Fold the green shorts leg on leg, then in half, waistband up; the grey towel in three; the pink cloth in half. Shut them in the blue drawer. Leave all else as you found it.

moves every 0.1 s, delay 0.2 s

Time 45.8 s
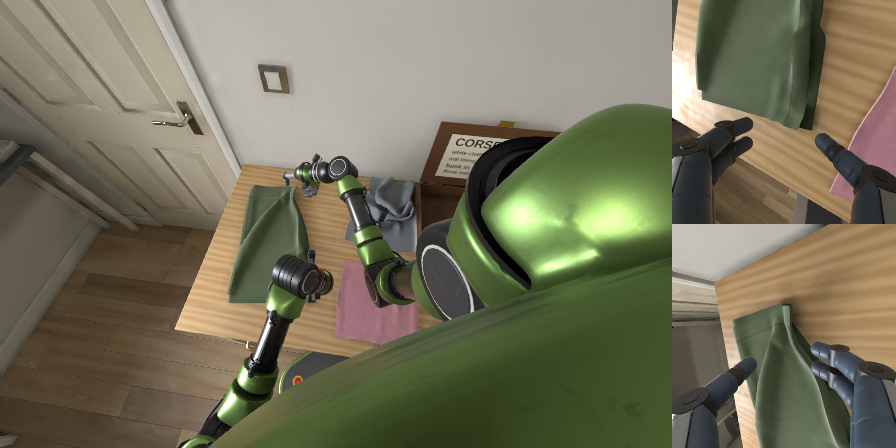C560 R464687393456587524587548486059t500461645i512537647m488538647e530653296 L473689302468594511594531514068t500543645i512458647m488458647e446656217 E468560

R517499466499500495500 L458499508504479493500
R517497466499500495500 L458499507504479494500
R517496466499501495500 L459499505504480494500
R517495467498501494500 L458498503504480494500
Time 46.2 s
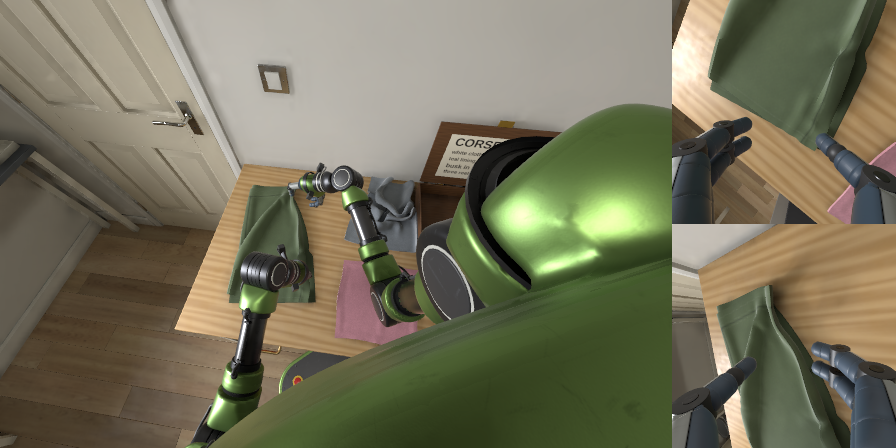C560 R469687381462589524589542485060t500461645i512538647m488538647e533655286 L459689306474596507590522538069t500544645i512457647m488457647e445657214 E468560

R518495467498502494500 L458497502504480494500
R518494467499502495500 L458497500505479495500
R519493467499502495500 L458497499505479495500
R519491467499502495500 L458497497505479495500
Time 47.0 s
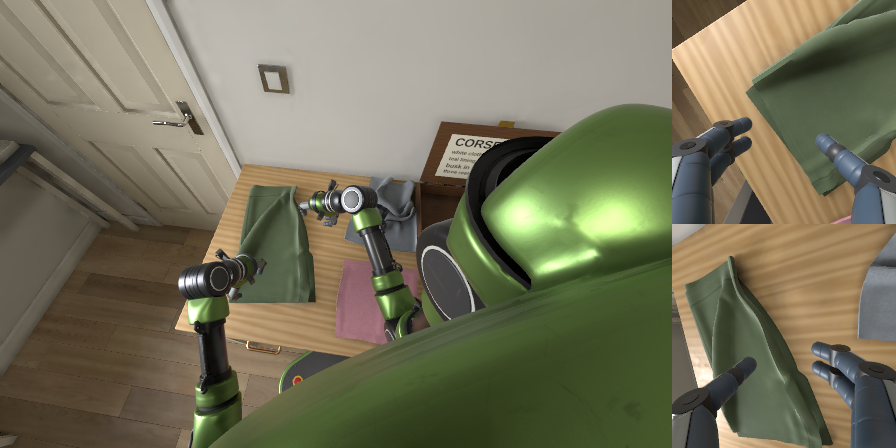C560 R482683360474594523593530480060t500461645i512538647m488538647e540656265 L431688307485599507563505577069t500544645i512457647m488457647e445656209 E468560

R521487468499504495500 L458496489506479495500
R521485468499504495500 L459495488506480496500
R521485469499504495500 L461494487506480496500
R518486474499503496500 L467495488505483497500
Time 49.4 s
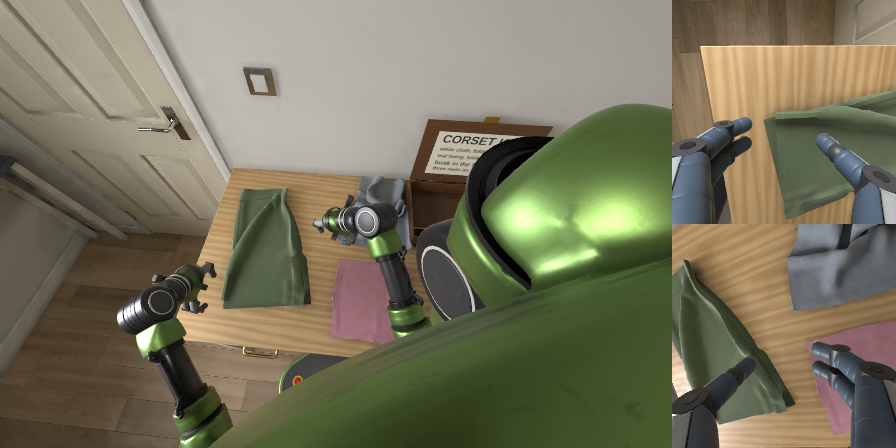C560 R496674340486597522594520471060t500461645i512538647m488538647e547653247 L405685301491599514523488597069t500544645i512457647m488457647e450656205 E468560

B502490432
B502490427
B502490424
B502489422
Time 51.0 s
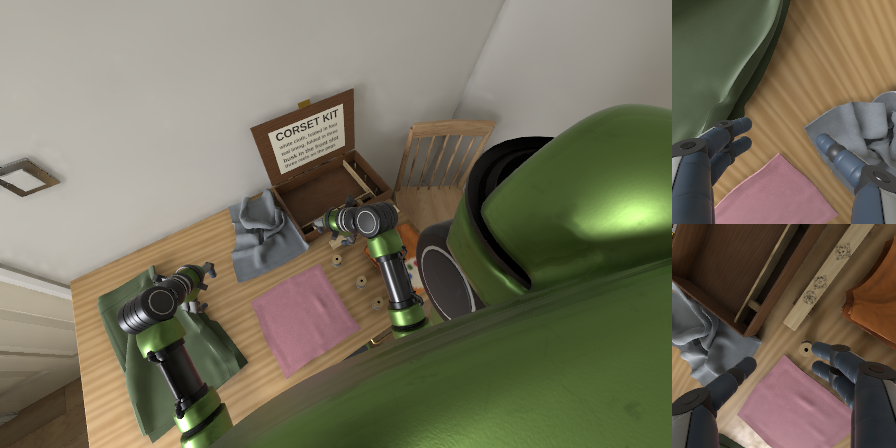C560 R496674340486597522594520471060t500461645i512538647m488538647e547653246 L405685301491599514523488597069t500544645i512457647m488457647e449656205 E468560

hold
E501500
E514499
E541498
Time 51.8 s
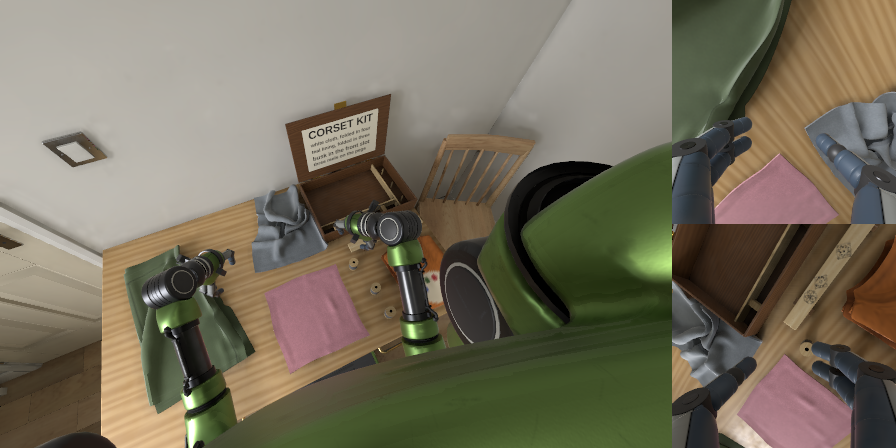C559 R517675338491597524586520454060t500461645i512538647m488538647e549653236 L420685317494599516541488590069t500544645i512457647m488457647e445656215 E479559

E589495
E555497
hold
hold
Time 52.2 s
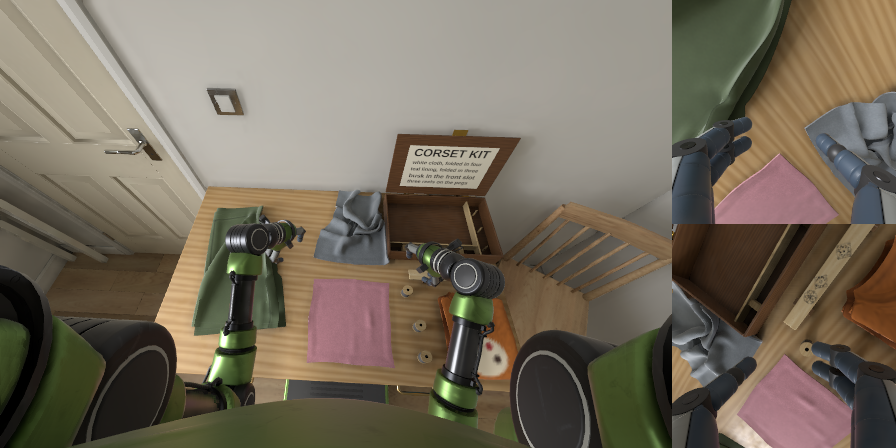C558 R561675319502597526558520421060t500461645i512538647m488538647e545653213 L464685342502599517576488564069t500544645i512457647m488457647e443657239 E505558

hold
hold
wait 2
L493499505500498500500
L484500512500495500500
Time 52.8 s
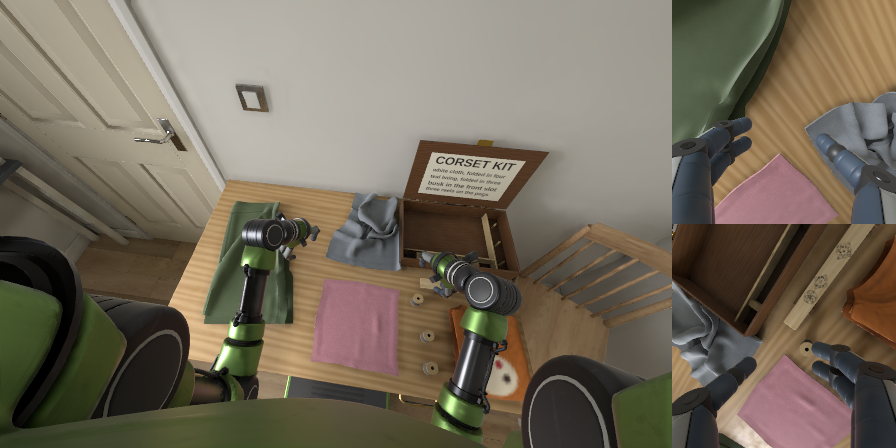C558 R566675315503597525553520418060t500461645i512538647m488538647e544653210 L471685344502599517580488559069t500544645i512457647m488457647e443657242 E508558

L473500522500492499500
L465501530499489499500
L460501535499487499500
L458501537498486499500
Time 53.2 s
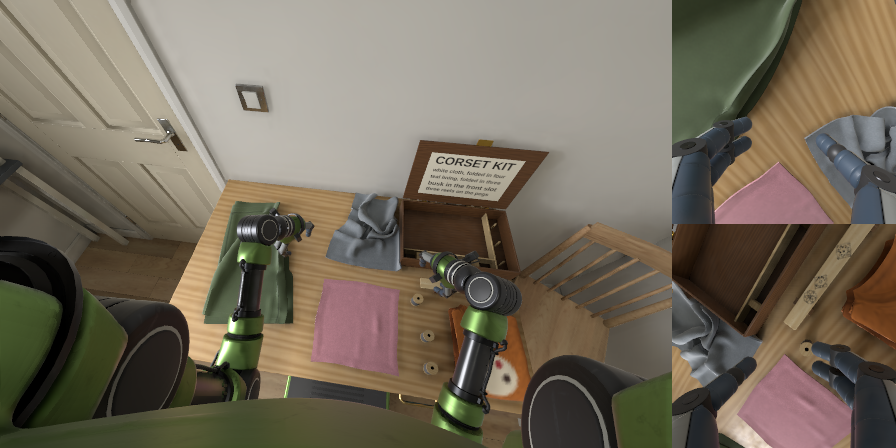C558 R566675315503597526553520418060t500461645i512538647m488538647e544653210 L465686349502599516576488564069t500544645i512457647m488457647e444657245 E508558

L458502537498485499500
L458502538498485499500
L459503538498485499500
L459504539497484499500
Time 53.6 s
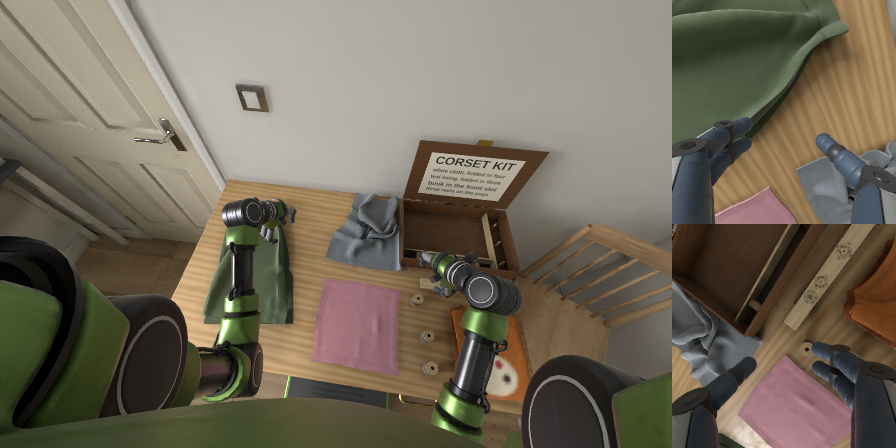C558 R566675315503597525553520418060t500461645i512538647m488538647e544653210 L451686361501599514564488576069t500544645i512457647m488457647e444657256 E508558

L460505539497484499500
L461506540496483499500
L462506540496483499500
L463508541496483499500
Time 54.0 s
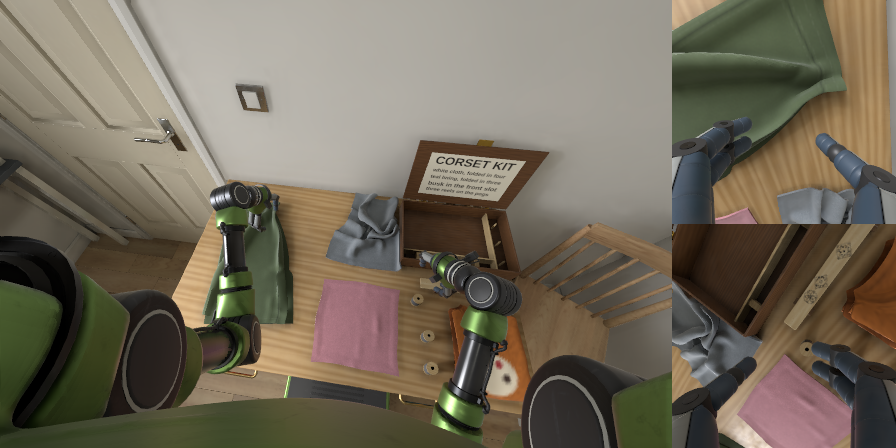C558 R566675315503597526553520418060t500461645i512538647m488538647e544653210 L437688375501599510549490587069t500544645i512457647m488457647e442655269 E508558

L465513540495483499500
L467518539493482500500
L469525538491482501500
L472528536490483502500
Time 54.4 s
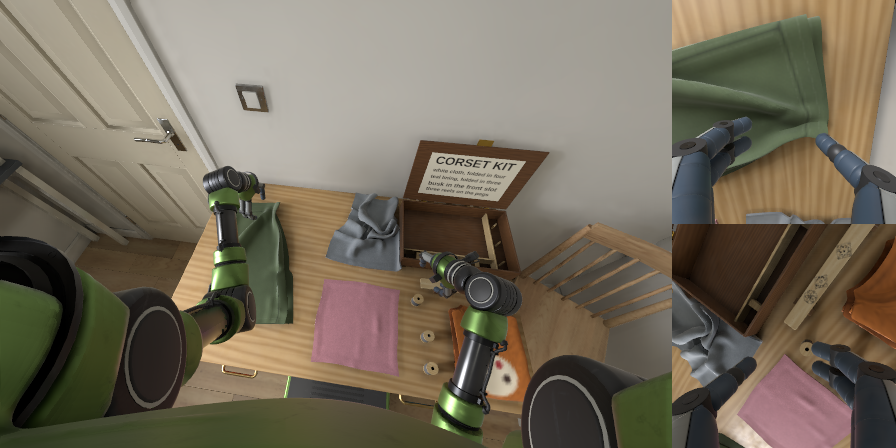C558 R566675315503597525553520418060t500461645i512538647m488538647e544653210 L425692389501600504530496595069t500544645i512457647m488457647e438651284 E508558

L478527530491486502500
L484521522492489502500
L491513512
L496505505
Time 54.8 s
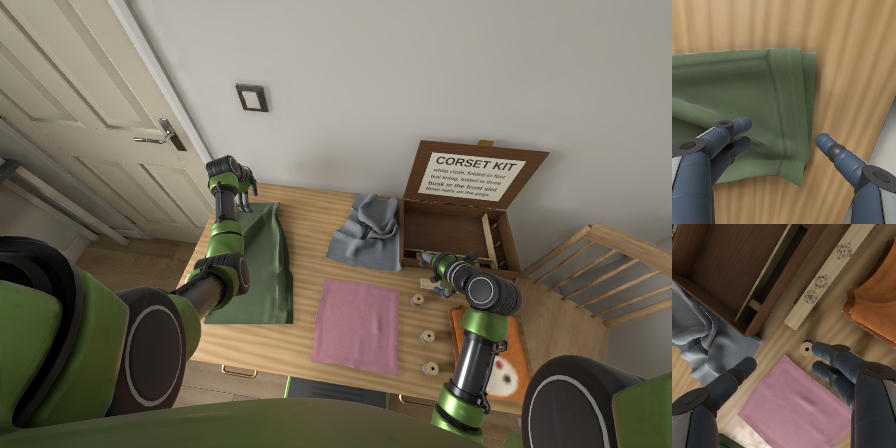C558 R566675315503597525553520418060t500461645i512538647m488538647e544653210 L417700399501600494514506599069t500544645i512457647m488457647e433642301 E508558

L499501500500499501500
hold
hold
hold
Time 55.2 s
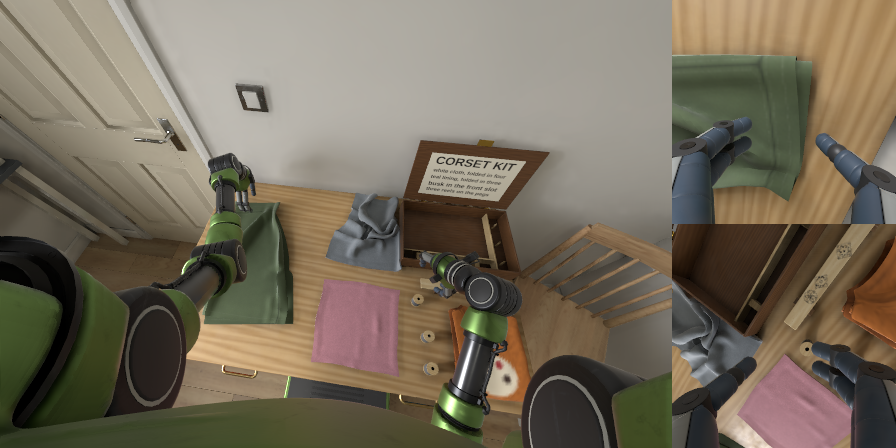C558 R566675315503597525553520418060t500461645i512538647m488538647e544653209 L414704403500599489508511599069t500544645i512457647m488457647e432638307 E508558

hold
hold
L502498499
hold
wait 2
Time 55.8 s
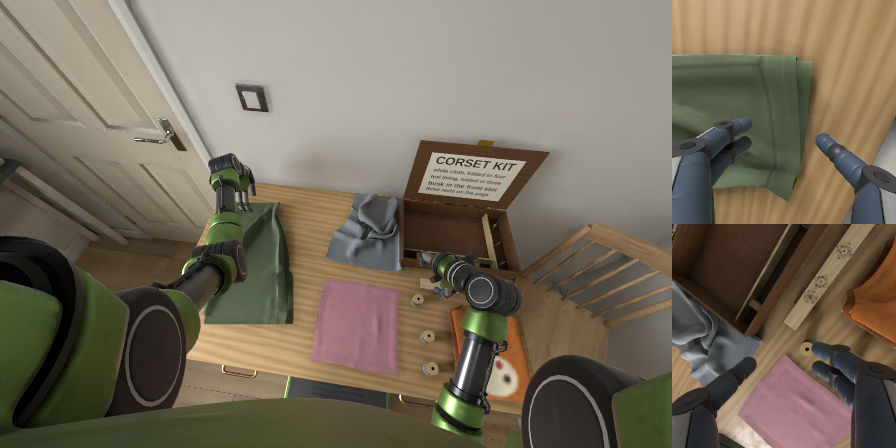C558 R566675315503597525553520418060t500461645i512538647m488538647e544653210 L414704403500599489508511599069t500544645i512457647m488457647e432638307 E508558

hold
L500502499
L499506499
L498511499
L497514499499500500500
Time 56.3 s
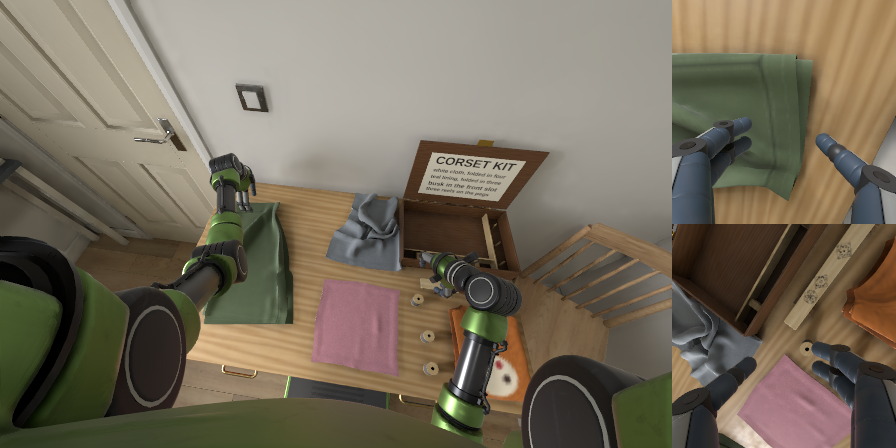C558 R566675315503597525553520418060t500461645i512538647m488538647e544653210 L414704403500599489508511599069t500544645i512457647m488457647e432638307 E508558

L497514499
L498511499
L499507499
hold
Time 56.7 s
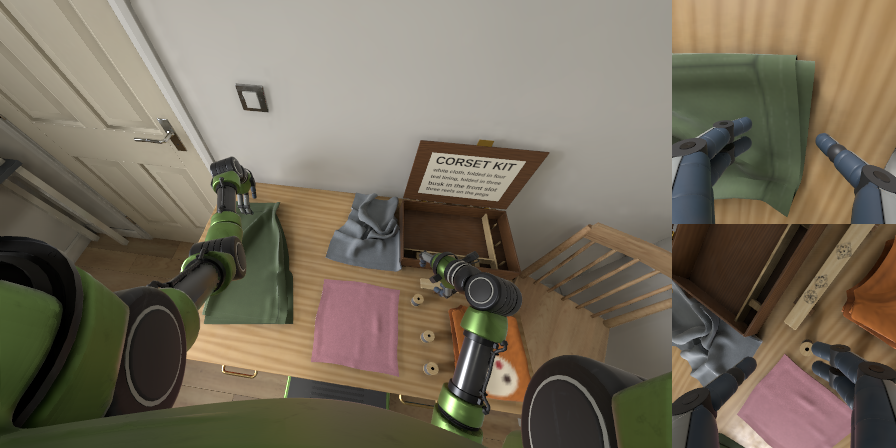C558 R566675315503597525553520418060t500461645i512538647m488538647e544653210 L413709403500599488508512599069t500544645i512457647m488457647e432637309 E508558

hold
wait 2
L500500499
L500502498
L500503498
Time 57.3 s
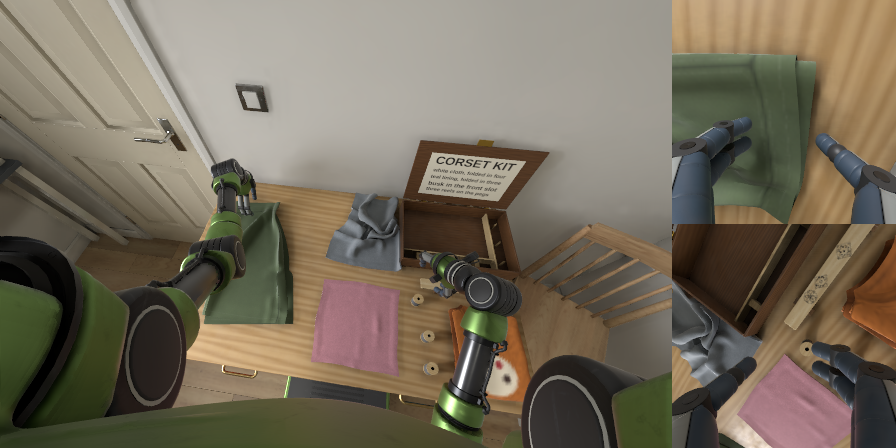C558 R566675315503597525553520418060t500461645i512538647m488538647e544653210 L413710403500599488508512599069t500544645i512457647m488457647e431636309 E508558

L501504498
L501504498
L501503499
L500503499
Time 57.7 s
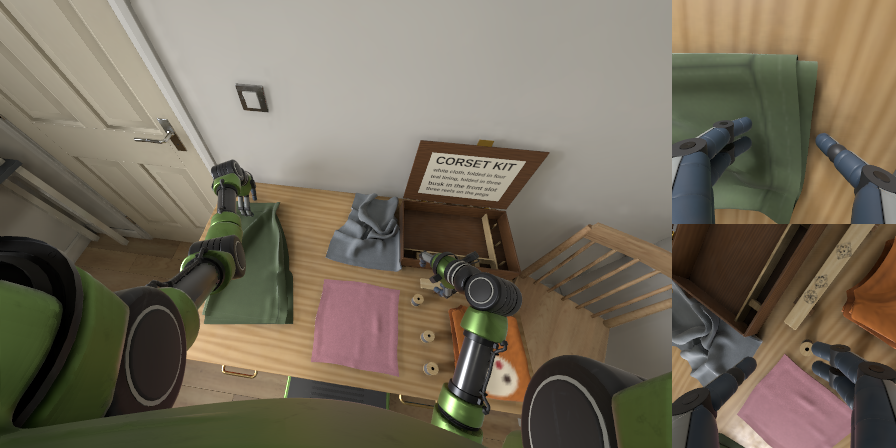C558 R566675315503597525553520418060t500461645i512538647m488538647e544653210 L413712402500599488508512599069t500544645i512457647m488457647e431636309 E508558

L500503499
L500504498
hold
L500504498
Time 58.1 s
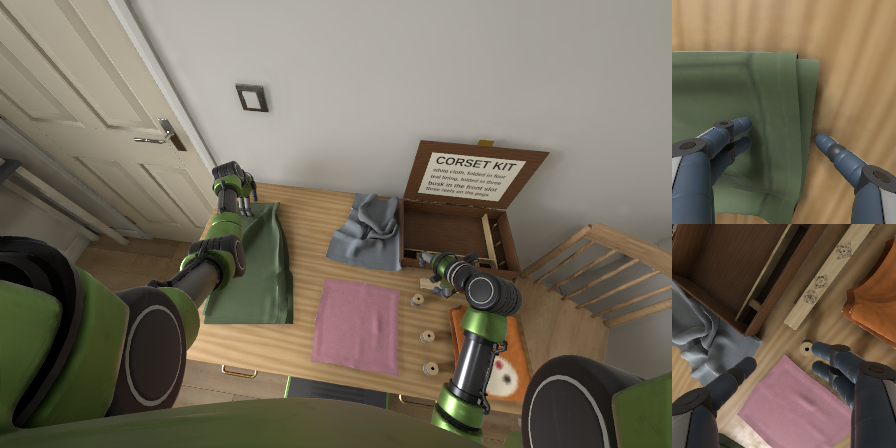C558 R566675315503597525553520418060t500461645i512538647m488538647e544653210 L413713403500599488508512599069t500543645i512457647m488457647e431636309 E508558

Lt500502501
hold
Lt500503501
hold
L500504497t500504501
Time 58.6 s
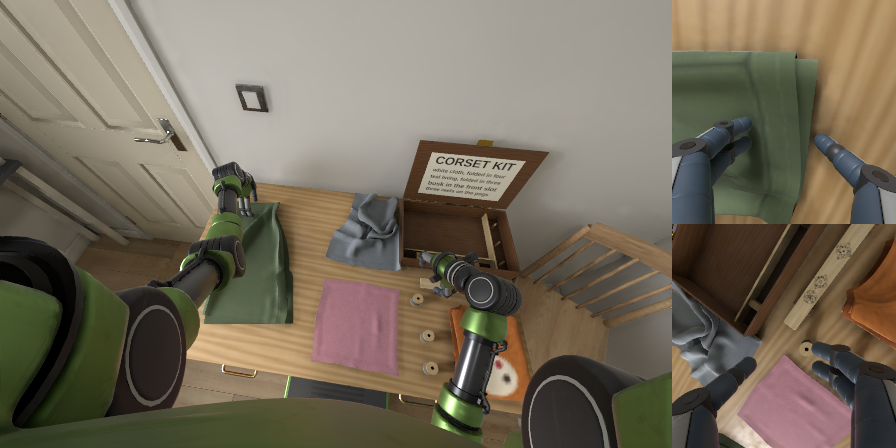C558 R566675315503597526553520418060t500461645i512538647m488538647e544653210 L413713403500599490508510599068t500542645i512457647m488457647e431636310 E508558

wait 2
L500504497499499499500t500505500
L500504497501499499500
hold
L500503498501500500500t500505500
hold
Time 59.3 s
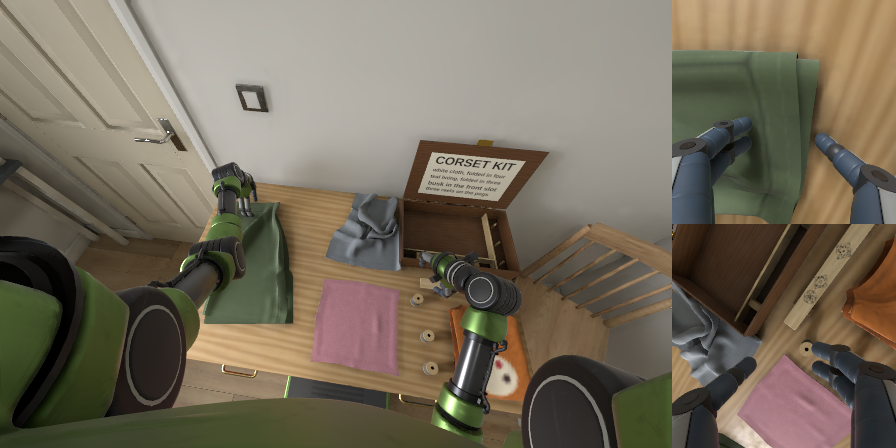C558 R566675315503597526553520418060t500461645i512538647m488538647e544653210 L413713403500600491507509599069t500543646i512457647m488457647e431637309 E508558

hold
hold
L500503498
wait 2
Lt500496500i500505500m500505500
Lt500495500
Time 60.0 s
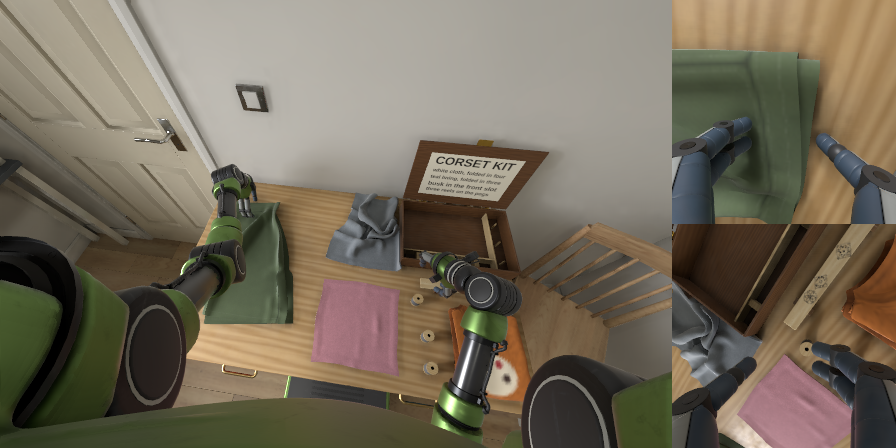C558 R566675315503597526553520418060t500461645i512538647m488538647e544653210 L413713403500600493507507599070t500544645i512457647m488457647e431638307 E508558

Li500505500m500505500
Lt500495500i500505500m500505500
Lt500495500i500505500m500505500
Lt500495500i500505500m500505500
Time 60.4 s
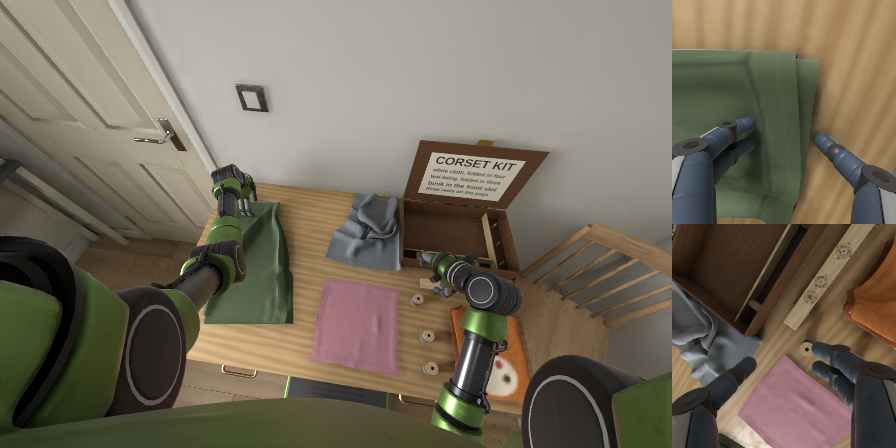C558 R566675315503597525553520418060t500461645i512538647m488538647e544653210 L413713403500600493507507599064t500543645i512461647m488461647e431638307 E508558

Lt500495500i500505500m500505500
Lt500495500i500505500m500505500
Li500505500m500505500
L501503498t500495501i500506500m500505500
Lm500505500
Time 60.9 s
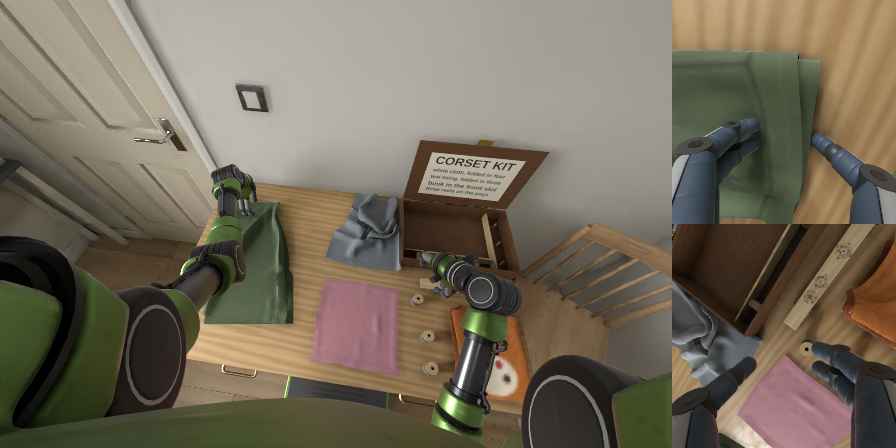C558 R566675315503597526553520418060t500461645i512538647m488538647e544653210 L413713403500600493507507599056t500539645i512466647m488466647e431638307 E508558

Lt500495501i500506500m500505500
L501504497t500495500i500506500m500505500
Lt500495500i500506500m500505500
Lt500494500i500507500m500506500
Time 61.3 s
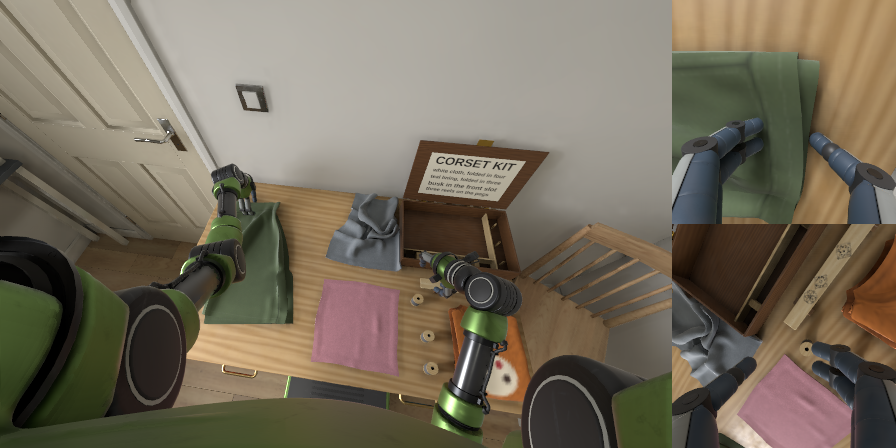C558 R566675315503597526553520418060t500461645i512538647m488538647e544653210 L413713403500600493507507599050t500537646i512469647m488470647e431638308 E508558

Lm500506500
Lt500494499i500507499m500506499
Lt500494499i500508499m500506499
Lm500506500
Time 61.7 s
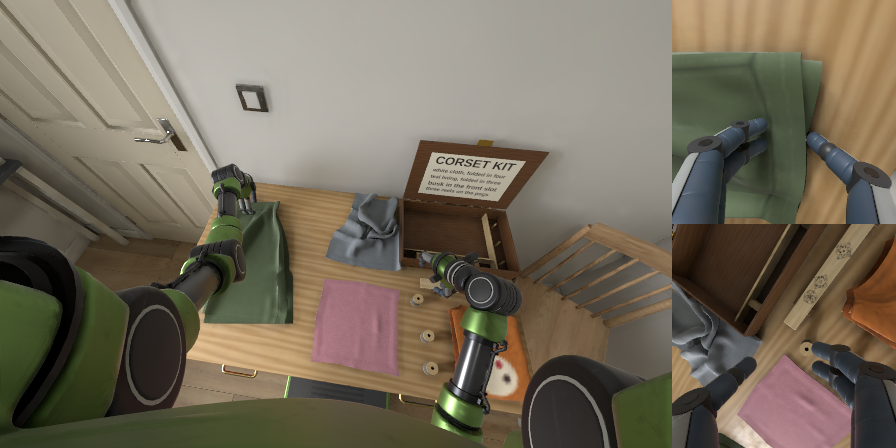C558 R566675315503597526553520418060t500461645i512538647m488538647e544653210 L413713403500600492507507599041t500533646i512474648m488475647e431637308 E508558

Lt500495500m500505500
Lt500496500i500501499m500505500
Lt500496500m500506499
Lt500496500
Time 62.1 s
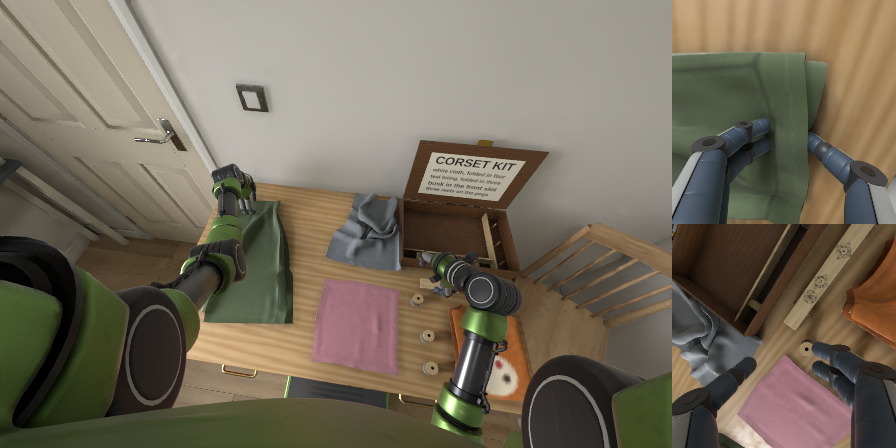C558 R566675315503597526553520418060t500461645i512538647m488538647e544653210 L413713403500600492507508599033t500528645i512477647m488479647e431637308 E508558

Lt500496500m500501499
Lt500496500i500499500
Lt500495500
Lm500501500
Lt500495500m500501500
Lt500495500m500501500
Lt500495500
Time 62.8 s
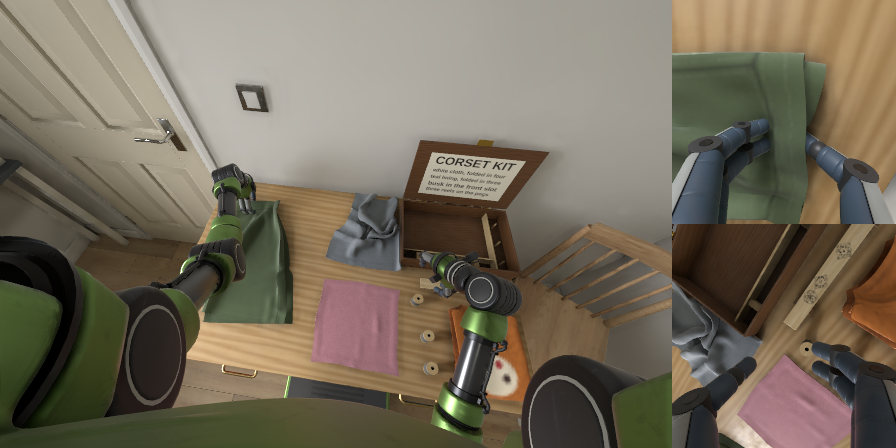C558 R566675315503597525553520418060t500461645i512538647m488538647e544653210 L413713403500600492507508599028t500522645i512476646m488479647e431637308 E508558

Lt500495500
Lt500495500
L500504497t500494500
Lt500494500
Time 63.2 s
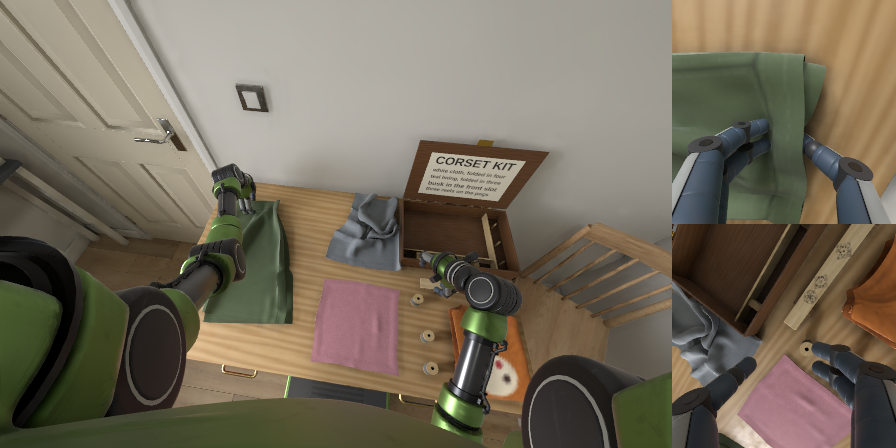C558 R566675315503597526553520418060t500461645i512538647m488538647e544653210 L413713403500600492507508599023t500517646i512476646m488479647e431637308 E508558

Lt500494499
Lt500494499
Lt500494499m500501500
Li500499500
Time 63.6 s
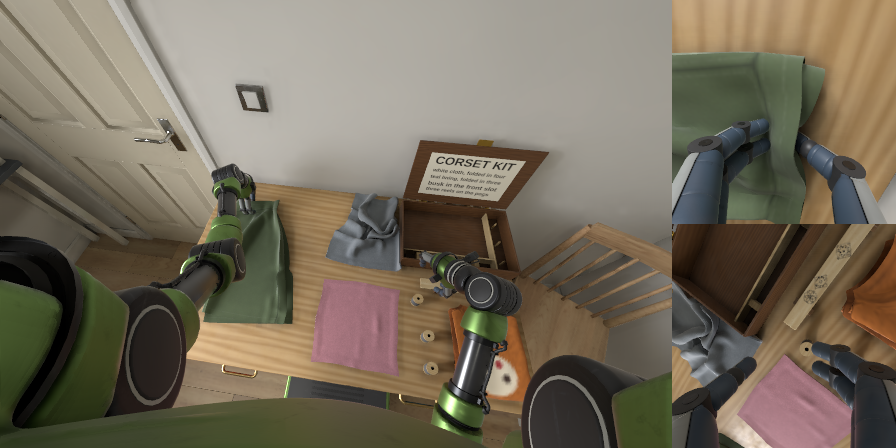C558 R566675315503597526553520418060t500461645i512538647m488538647e544653210 L413713403500600492507508599018t500512646i512476646m488478647e431637308 E508558

Lt500494499
Lt500497499m500500501
Lt500491496i500507499m500507498
Lt500483490i500514496m500515495
Lt500476486i500520494m500521493
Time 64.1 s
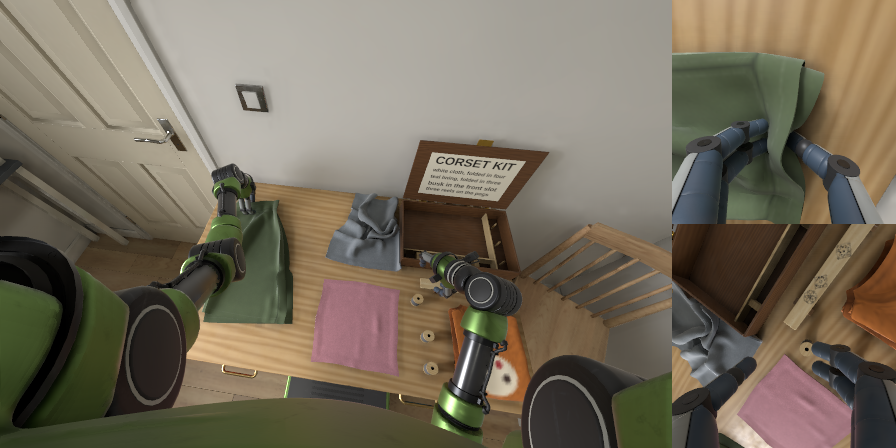C558 R566675315503597525553520418060t500461645i512538647m488538647e544653210 L413713403500600492507508599014t500508646i512475646m488478647e431637308 E508558

Lt500480487
L501503499t500484490m500517494
Lt500484490m500517494
hold
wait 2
